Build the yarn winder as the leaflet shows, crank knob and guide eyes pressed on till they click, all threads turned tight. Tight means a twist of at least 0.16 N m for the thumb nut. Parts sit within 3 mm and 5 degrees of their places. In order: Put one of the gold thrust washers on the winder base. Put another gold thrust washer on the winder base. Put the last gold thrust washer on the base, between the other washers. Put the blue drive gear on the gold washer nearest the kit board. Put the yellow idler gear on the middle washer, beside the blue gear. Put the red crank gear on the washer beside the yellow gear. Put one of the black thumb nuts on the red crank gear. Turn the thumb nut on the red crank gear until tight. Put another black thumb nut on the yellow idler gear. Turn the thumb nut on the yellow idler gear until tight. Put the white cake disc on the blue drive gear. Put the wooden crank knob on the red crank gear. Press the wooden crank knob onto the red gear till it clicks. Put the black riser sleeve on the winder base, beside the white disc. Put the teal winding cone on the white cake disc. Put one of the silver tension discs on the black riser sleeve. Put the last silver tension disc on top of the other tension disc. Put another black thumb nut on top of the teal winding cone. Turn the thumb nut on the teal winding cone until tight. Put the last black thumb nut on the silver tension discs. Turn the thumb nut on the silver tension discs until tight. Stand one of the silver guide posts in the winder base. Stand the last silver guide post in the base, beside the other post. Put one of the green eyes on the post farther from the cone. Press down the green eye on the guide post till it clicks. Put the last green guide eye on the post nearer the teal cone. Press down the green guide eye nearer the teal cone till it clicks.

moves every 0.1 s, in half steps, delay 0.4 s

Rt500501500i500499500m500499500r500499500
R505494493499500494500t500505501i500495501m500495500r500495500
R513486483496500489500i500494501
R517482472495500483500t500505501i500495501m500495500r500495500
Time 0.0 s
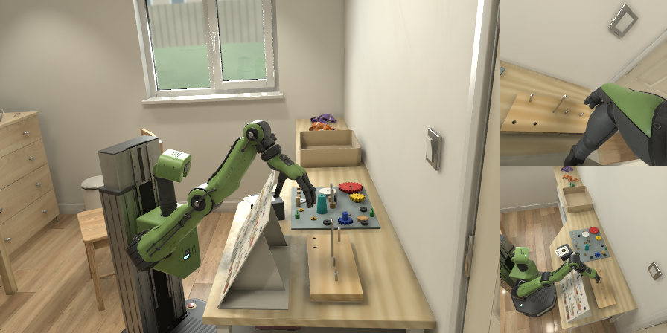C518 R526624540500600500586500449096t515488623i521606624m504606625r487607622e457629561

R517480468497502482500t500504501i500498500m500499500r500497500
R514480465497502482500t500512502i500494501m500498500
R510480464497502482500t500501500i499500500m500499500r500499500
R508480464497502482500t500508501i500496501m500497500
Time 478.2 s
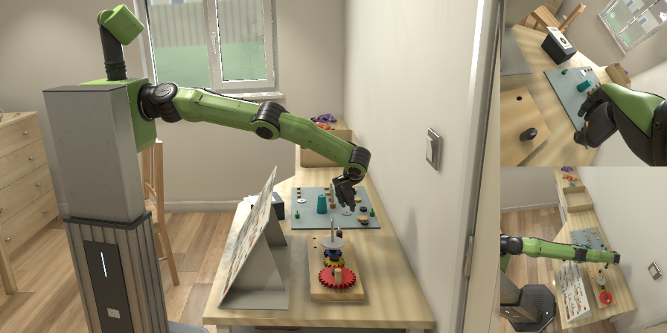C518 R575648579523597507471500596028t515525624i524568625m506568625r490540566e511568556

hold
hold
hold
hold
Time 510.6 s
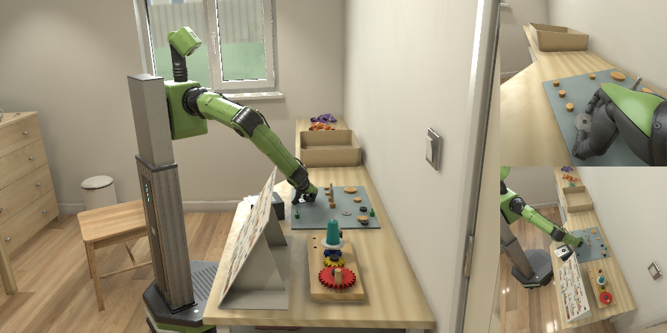C518 R541681660475591532579500561020t517522606i517570607m506543574r490540566e492582614

Ri501496498m500500497r500500497
R500496502500496500500t500505499i501494499m500500497r500500497
R500492502500490500500i501493498m500500497r500500497
R500488502500486500500t500506498i501492497m500500497r500500497
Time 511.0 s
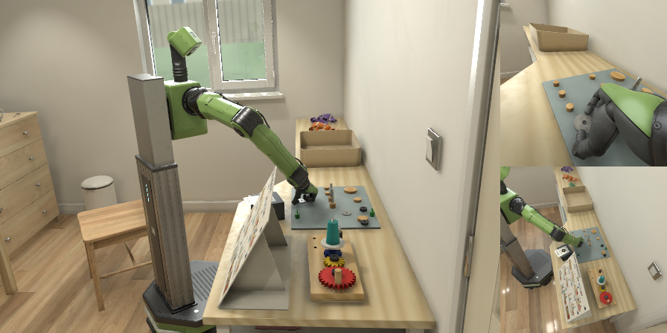C518 R541681660475591532579500561019t517522607i517568608m506543574r490540566e492582614

R500484500500484500500i501493498m500500497r500500497
R500480500500480500500t500505498i501494498m500500497r500500497
R500478500500476500500m500500497r500501497
R500486500500484500500t499504498m500500497
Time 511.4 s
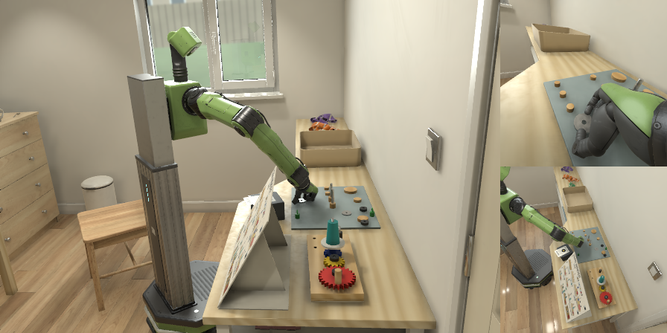C518 R541680660474591531577500564018t517523607i517568608m506543570r490540562e494581615

hold
R498498500m500501498r500501499
hold
R504496499
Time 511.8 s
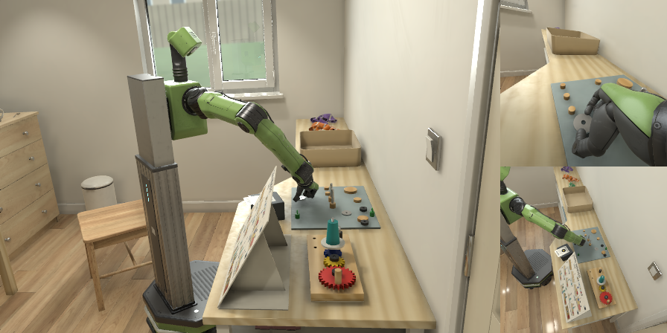C518 R541677660470591528568500573018t517523607i517569608m507543567r490540559e497578617

R523482494506506499500
R544462483511512496500
R561448476517518493500
R570440470519522492500
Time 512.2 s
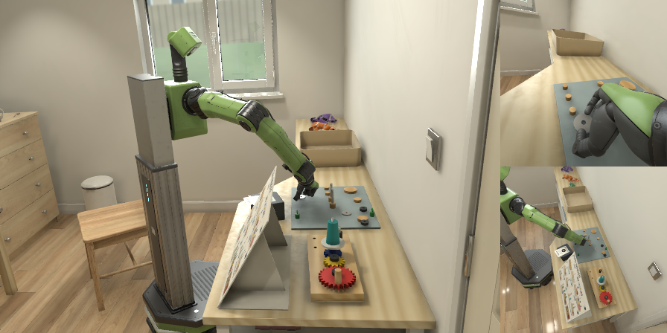C518 R541676660469591527566500575018t517523607i517569608m506544564r490542557e498577618

R578438469518526488500
R580442470516530487500t500505498i501493497m500500499r500501499
R576456471511534486500t500506498i501492497
R572470472510536486500t500507497i501491496
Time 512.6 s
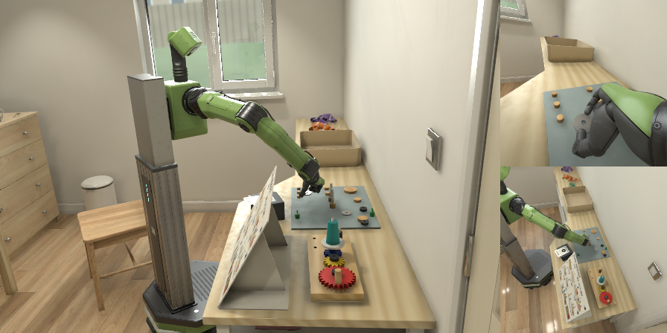C518 R551668657475589537572491568018t517523607i517569608m506544564r490542557e495579616

R566480473506538487500t500508497i501490496m500501499
R562488474504538487500t500509496i502489495
R559492477502538487500t500510496
R555496477502538487500t500509497i502490496
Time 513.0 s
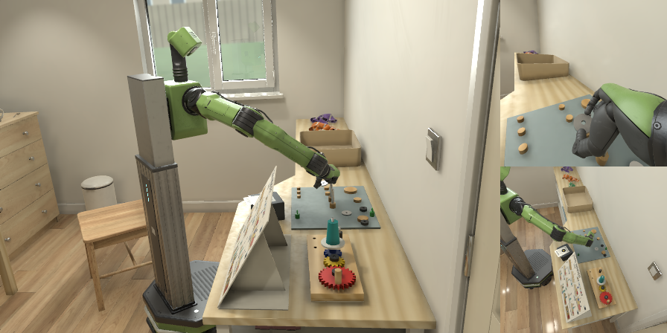C518 R566658652490587549583480553018t517523607i517569608m507544563r490543556e493582615

R551498478502538489500t500508497i502491496
R546502477502538489500t500509497i502490496
R544504477502538489500t500506497i501493497r500500499
R541506480502540489500t500504498i501494498
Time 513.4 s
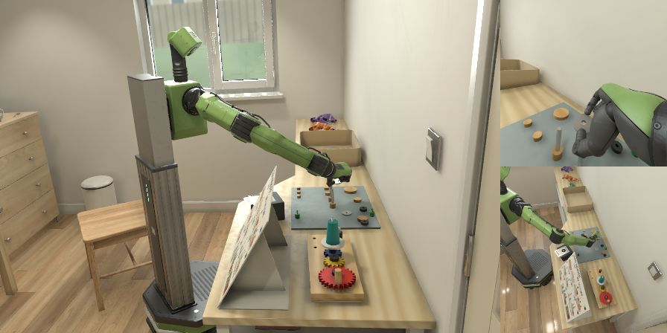C518 R580655646511585552591471529019t517523607i517569608m506545562r490543556e490587614

R537506481502540491500t500505497i501493497
R533506481502538491500t500505498
R531506480503538493500i500494498m500500501r500500501
R529506480503540493500
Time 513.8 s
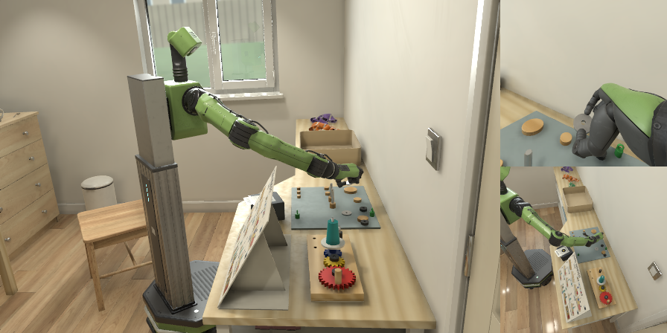C518 R590655641530583547593464503019t517523607i518568608m506545562r490543556e488593614

R527504481503540495500t500504498
R525504481504540497500
R523502481504540497500
R523500483504538499500
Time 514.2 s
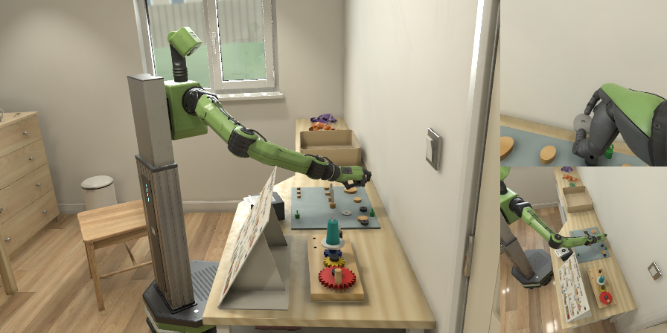C518 R598656637547580538588459478019t517523607i517569608m506545563r490543556e487601615

R521496484504538501500
R519494482505540503500
R517492482507540505500
R517490481507538505500
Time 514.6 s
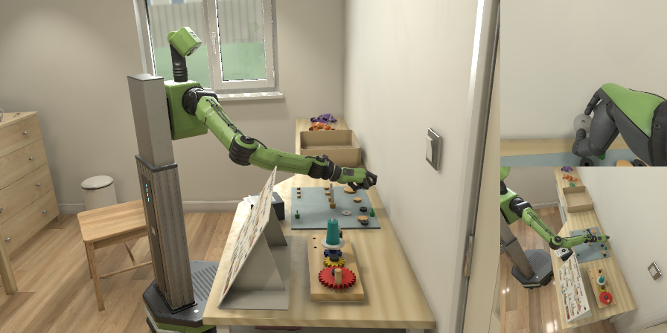C518 R603657632557578526578458453019t517523607i517569608m506545563r490543556e487609619

R515486481507538507500
R510484480510538508500
R507482482512536508500
R504480481512536508500
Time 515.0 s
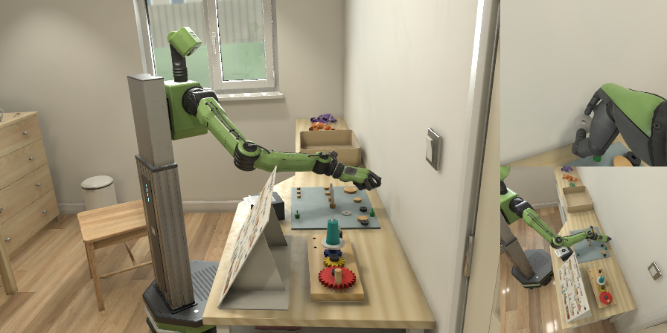C518 R607656628561578512562462432019t517523607i517569608m506545563r490543556e490616626

R502478479512536510500
R498478480514536511500
R496476480514534511500
R492472481514534511500
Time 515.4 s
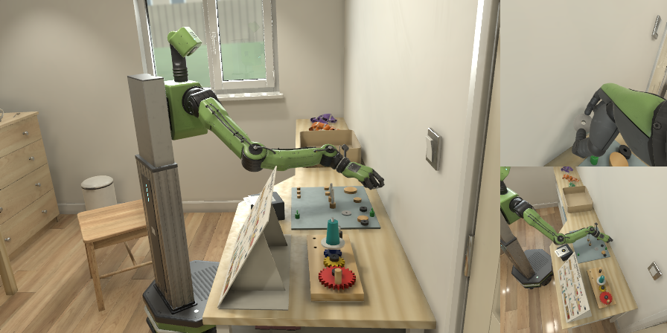C518 R610654624559581502544470415019t517523607i517569608m506545563r490543556e497619633

R488472482517534513500
R486472482519534513500
R484470481519532513500
R482472481516528511500
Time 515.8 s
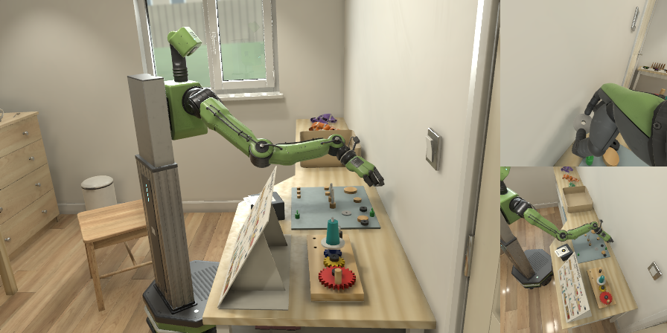C518 R610649619551586496520483404019t517523607i517569608m506545563r490543556e506617642

R486480489511518506500
R493492495505508503500
hold
hold
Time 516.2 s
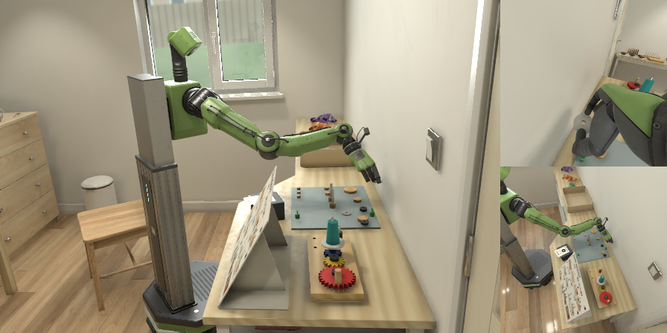C518 R607644616544590496501495400019t517523607i517569608m506545563r490543556e511612646

B500500499
B500500489
B500500472
R497500496t498504498m500499500 B500500452
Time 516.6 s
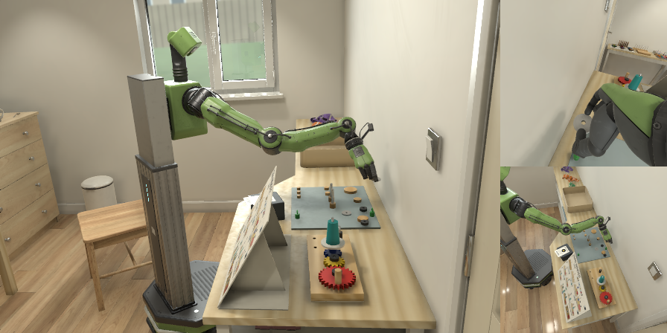C518 R605642614540591497493500400019t517523607i517569608m506545563r490543556e514609647

B500500442
R498498494 B500500442
R500498500 B500500452
B500500469
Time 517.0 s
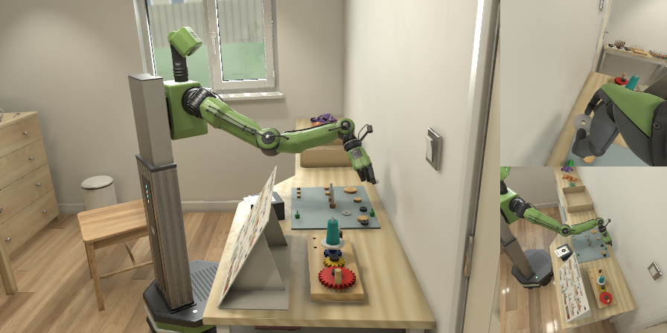C518 R600642606540591495488500401019t517523607i517569608m506545563r490543556e512609644

R502500506
R503500507
hold
hold
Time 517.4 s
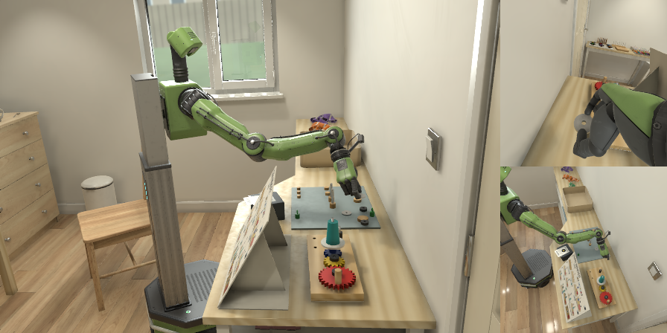C518 R581642577539592489473500404018t516523607i517569609m506545563r490543556e499609628

R497498499
hold
hold
R484512492499512498500
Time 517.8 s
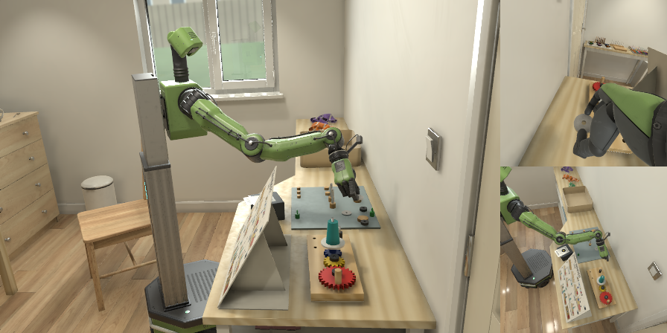C518 R581642576539591489472500404018t516523607i517569609m506545563r490543556e498609627

R466526482501524497500
R457536475502532495500
R454536474502534495500t501504498
R451536475500536496500
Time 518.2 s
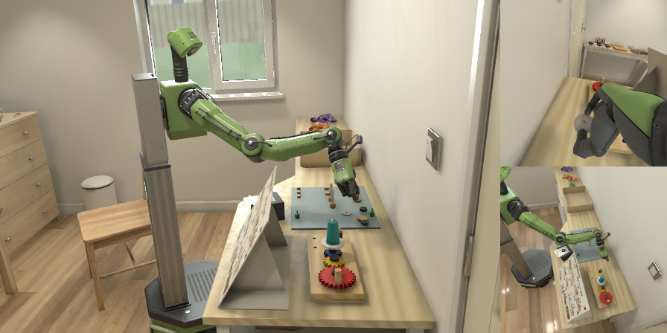C518 R581642576539591489472500404018t516523607i517569609m506545563r490543556e498609626

R451534475498534496500
R452536474497532497500
R455532476497526497500
R464528476497520499500
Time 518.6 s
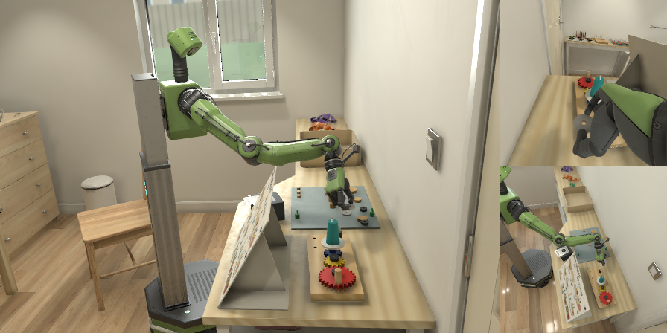C518 R572649571538590481451502413018t516523607i517569609m506545563r490543556e495611625

R472520479498514501500
R485510489
R494502496498502501500
hold
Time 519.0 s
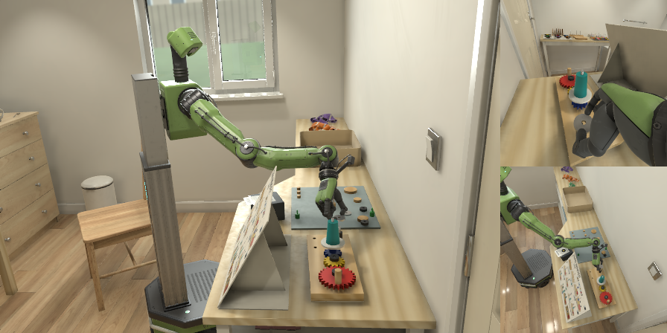C518 R563656565536589471434502425018t517523607i517569609m506545563r490543556e493613624

hold
R501500502
R504500500500498500500
R509502501499496498500
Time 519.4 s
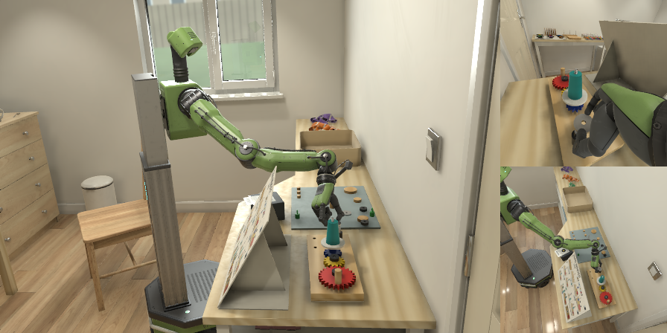C518 R560659563534589469431501428018t517523607i517569609m506545563r490543556e492613623

R511500500501494497500
R512502502501494497500
R513500501501494497500
R511502500499494498500
R506504500499496498500
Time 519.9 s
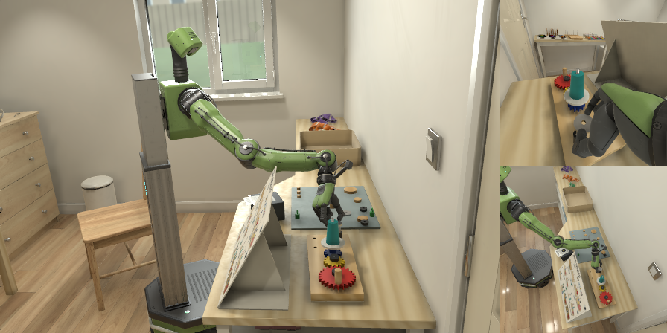C518 R561659563536588470433502426018t517523607i517569609m506545563r490543556e492613623

R502508499
R500508500500498500500
R500506500
R501506502
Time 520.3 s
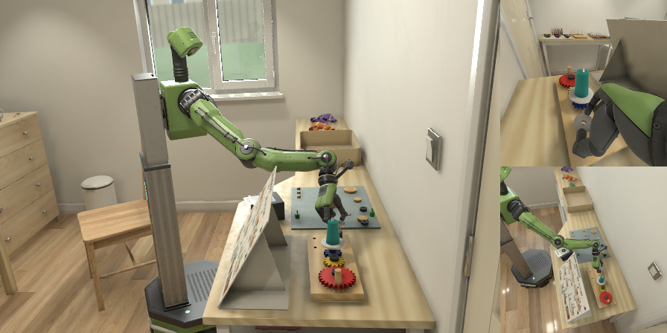C518 R563659563538588471435503424018t517523607i517569609m506545563r490543556e493613624

hold
R501504502
R500504500
R500508500500498500500
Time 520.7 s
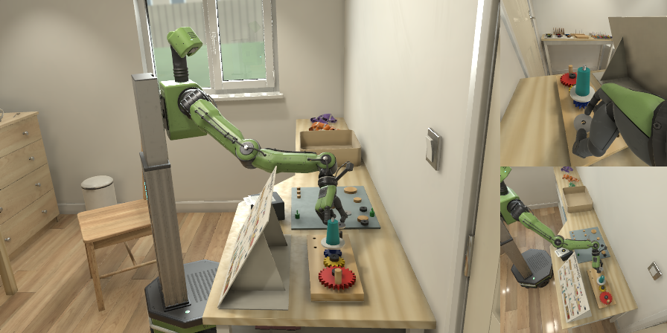C518 R563661562538588472436503423018t517523607i517569609m506545563r490543556e493613624

R500508500
R500508500
R500506500
R500506500500498500500
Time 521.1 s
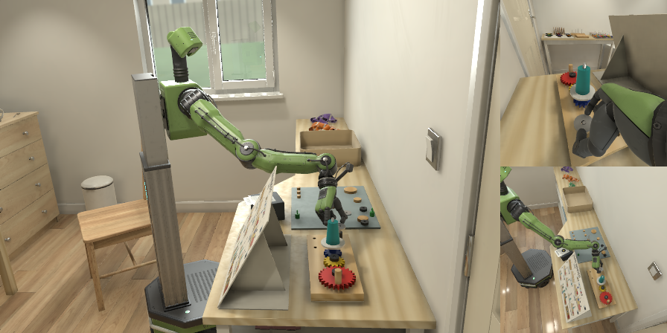C518 R563662563539588472437503423018t517523607i517569609m506545563r490543556e492614624

R500506500
R498506501
R498510501t499505498i501493497
R500514500500498500500t499506498i501492497
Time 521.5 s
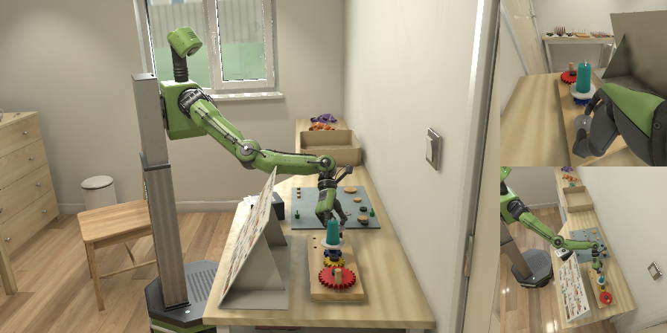C518 R563663563539588472437503422018t517523607i517569609m506545563r490543556e492614624

R500500500500500500500t499508497i502490496
hold
Rm500501499r500500499
hold
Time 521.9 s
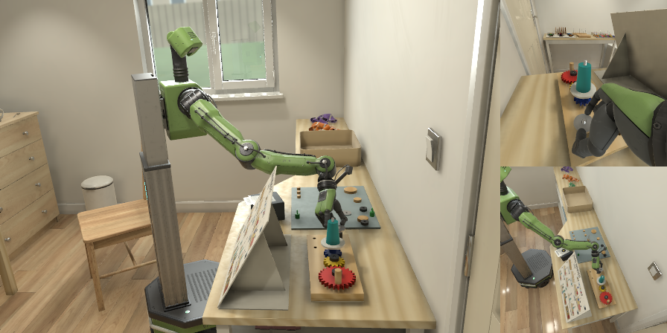C518 R563664563539588472438503422018t517523607i517569608m506545563r490543556e492615624

hold
hold
R500500500t501506498i501491497
Rt501504498i501494498
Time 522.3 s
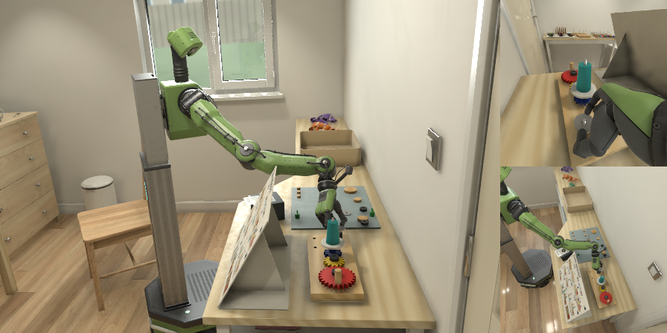C518 R564664563539588472438503422018t516523607i517569608m506545563r490543556e492615624

R500498500500498500500r500500501
Rt500504498m500499501
R499500503500500500500
R499502503500502500500
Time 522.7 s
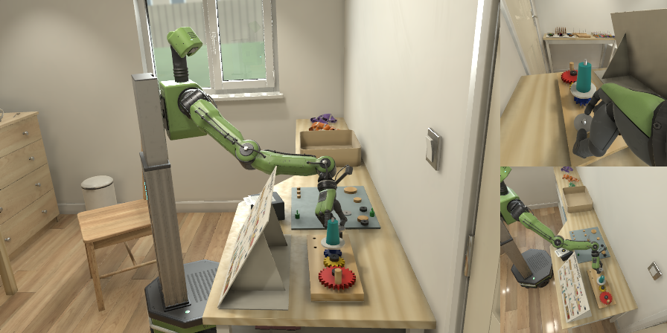C518 R564664562539588472438503422019t516523607i517569608m506546562r490543555e492615624

R497504499
R499502498
R502500499500498500500
R503502501
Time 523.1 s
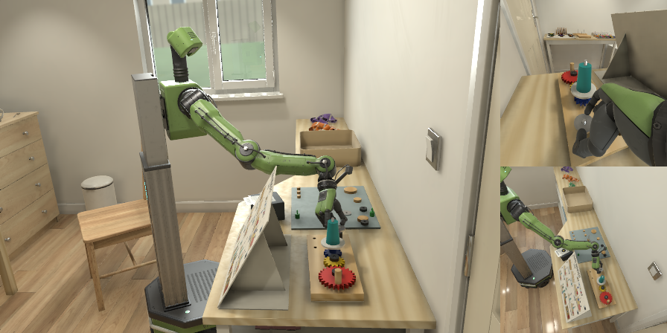C518 R563664563539588472438503422018t517523607i518569608m506545563r490543556e492615624

R501506502
R498508501
R498508501
R500504500500498500500
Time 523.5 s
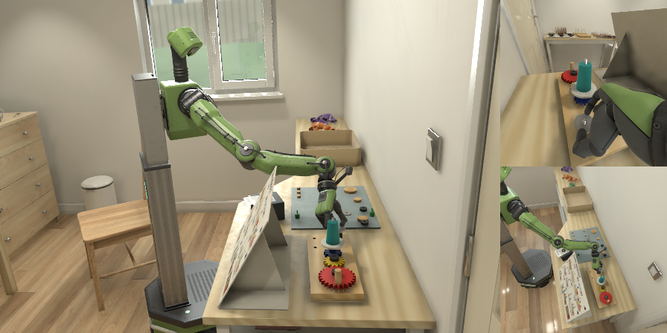C518 R564664562539588473438503421018t517524607i518569608m506545563r490543556e492615624

hold
hold
Ri500495498
Rt500501499i500498499
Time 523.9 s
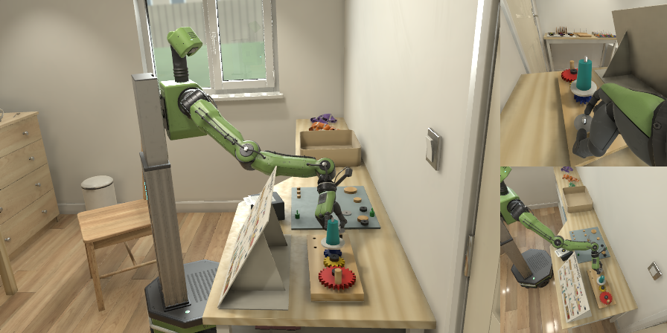C518 R563666563539588473438503421018t517523607i518569608m506545563r490543556e492615625

Rt500499500i500501500
Rt500498500i500502500
Rt500496500i500503500
Rt499493501i499508500m500499503r500499502
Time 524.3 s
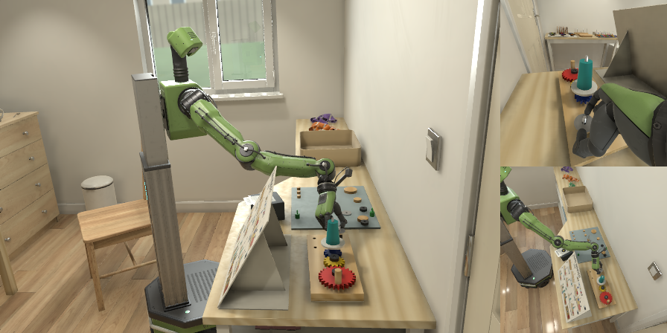C518 R564666562540588473439503421018t517524607i517569608m506545563r490543556e492615625

Rt499495500m500500506r500499505
Ri499504499m500500506r500498506
Rm500500506r500498506
R498486501500504500500m500499505r500499505
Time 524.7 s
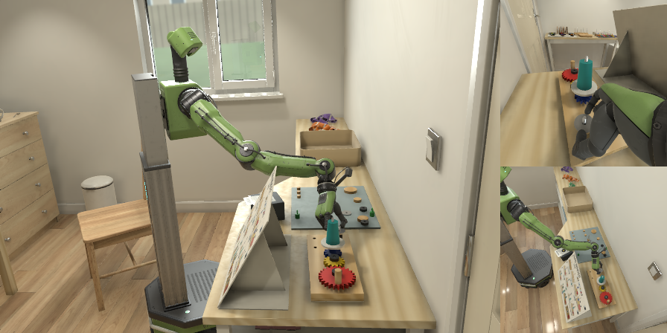C518 R564666562540588473439503421022t516521607i517571608m506544563r490543556e492615625

R499468503500506500500
R509456516501502502500m500500502
R520458533502492504500i500501500
R530470555500482506500
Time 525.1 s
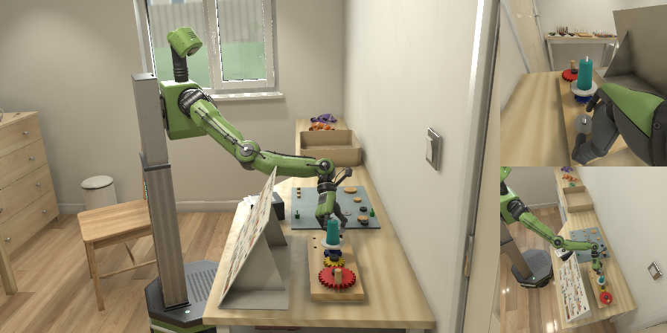C518 R563666562539588473439503421029t516517607i516577608m506544571r490540564e492615625

R534486570499472509500
R534502581499466509500
R532508582499466507500
R529514583500466504500
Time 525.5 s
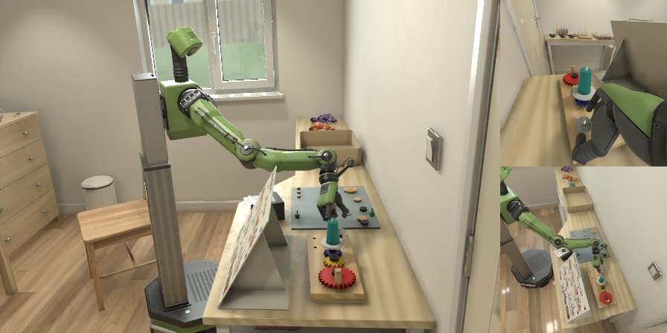C518 R566658567538589474440503420029t516517607i516577607m506543574r490540566e493614624

R526518582500464504500
R523522581499464503500
R521522580498464501500
R518526584500464500500
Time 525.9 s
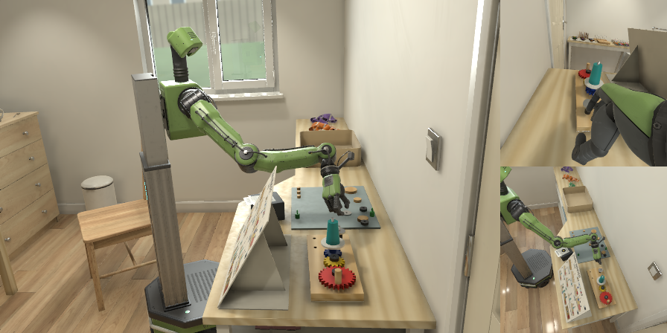C518 R572658583539590482460499409029t516517607i516578607m506544574r490540566e491619626

R515528583500464500500
R512534580500464500500
R506540576502466499500
R504544566502470499500
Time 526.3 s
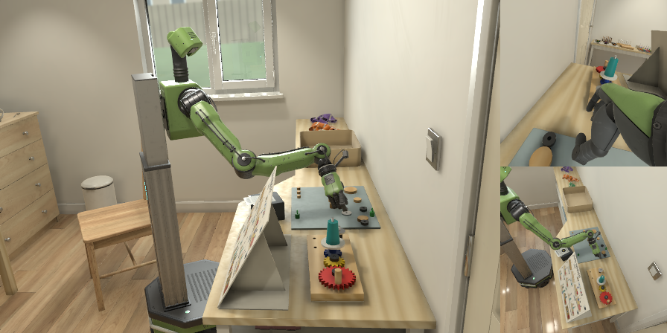C518 R577662600540591491484498401029t516517607i516578607m506544574r490540566e487625629

R501544554503476501500
R502540540503482501500
R502536530503486501500
R501522517503492501500
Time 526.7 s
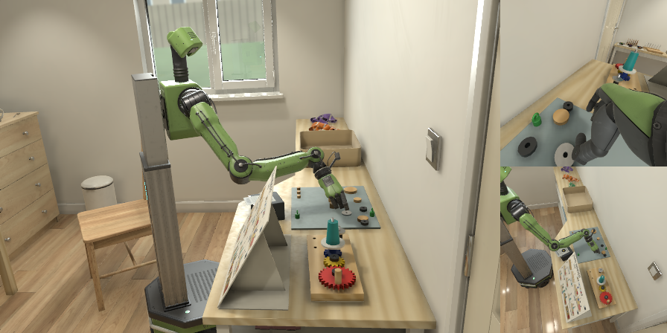C518 R578671618541591503511498401029t516517607i516578607m506544574r490540566e482633632

R501510508
hold
hold
R508502503500496500500
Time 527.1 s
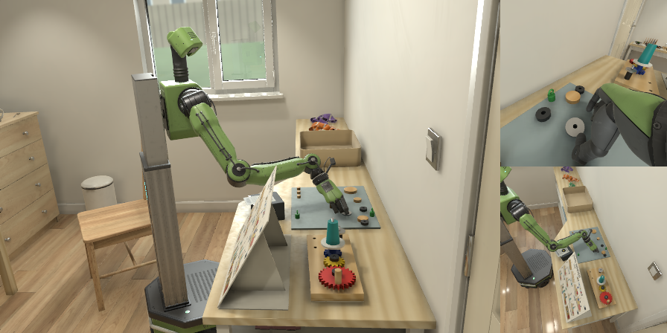C518 R578677624540591508521500402029t516517607i516578607m506544574r490540566e480636634

R517504504500492500500
R519506505500492500500
R515506505500492500500
R508508503
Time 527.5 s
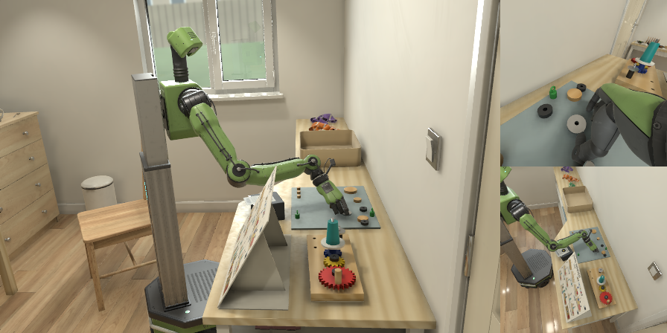C518 R579678624540591509521500402029t516517607i516578607m506544574r490540566e480636635

R502508499500496500500
R500508500
R500508500
hold
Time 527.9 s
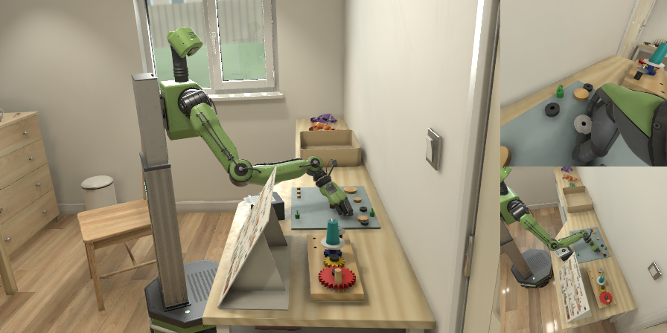C518 R582679626539591511527500404029t516517607i516578607m506544574r490540566e482636637

hold
hold
Rt501505500i500495500
hold
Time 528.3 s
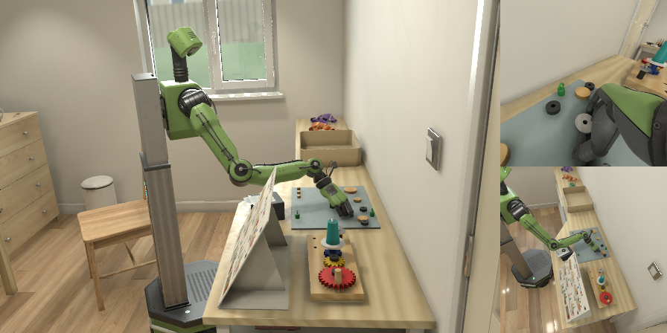C518 R582681626539591511528500404029t516517607i516578607m506544574r490540566e482637638

Ri501495500
Rt500503500i500495500
Ri500495500
Ri501495500
Rt500499500i500499500
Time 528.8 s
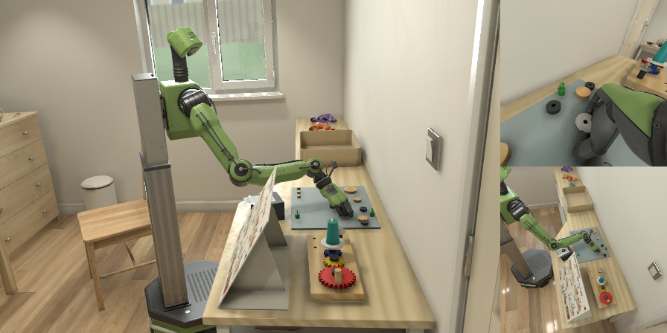C518 R582681626539591512528500404023t517521607i516573607m506544574r490540566e482637638

Rt500501499i501497499m500500499
R499498498m500500498r500500498
R500494500t500504499i501495499m500500497r500500497
R500490500499502498500t500504499m500500497
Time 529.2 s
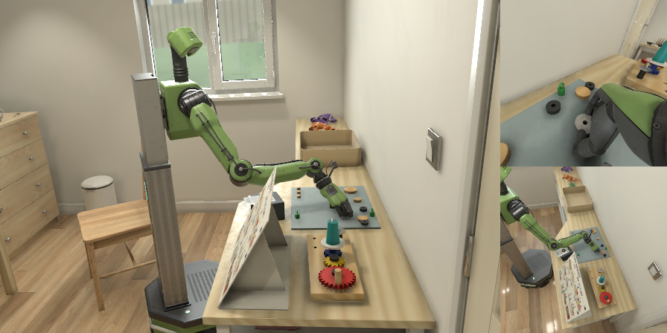C518 R582681626539591511528500404019t517522607i517569608m506544574r490540566e482637638

R500486500t500505499i500495499m500500497r500500497
R500482500500504500500m500500497r500500497
R501478502500504500500m500500497
R501480502500504500500m500500497r500500497
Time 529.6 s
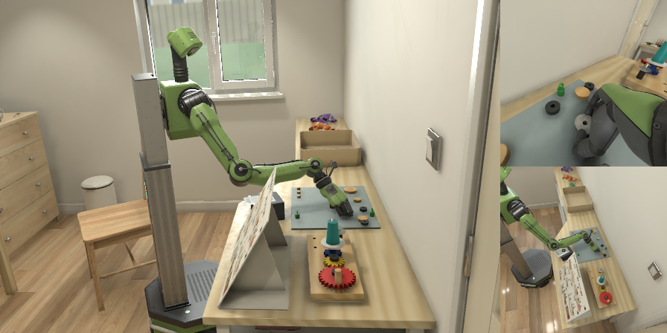C518 R582680625539592511528500404018t517522606i518568608m506544571r490541563e482637637

Ri501494497m500500497
hold
Rm500501498r500501498
hold
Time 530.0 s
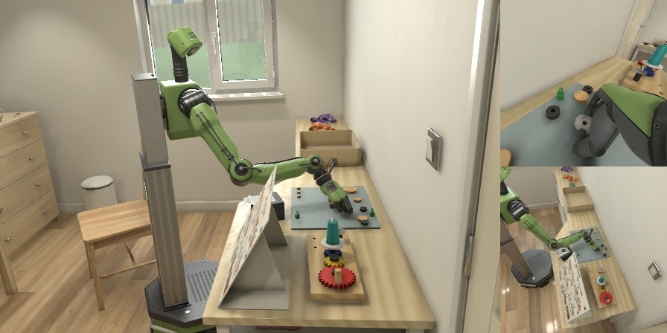C518 R582677625540591510525500403018t517523607i517569609m507544568r490541560e482636637

R500490489500506500500
R500474470498514501500i501494498m500500499r500501499
R498462449498522501500
R494456435497528499500
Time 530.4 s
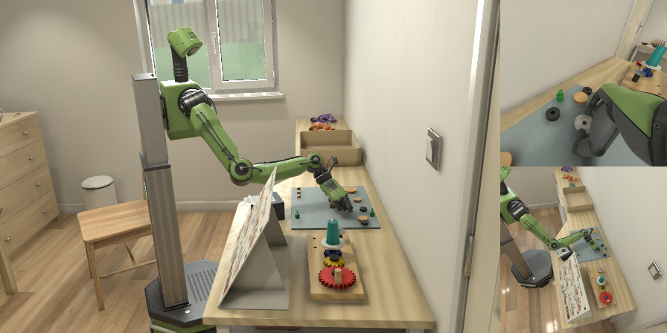C518 R582676625539591510525500403018t517523607i517569608m507544565r490541558e483636637

R490456424497532499500
R486462419498534501500
R480466417498536501500
R476470417498536501500
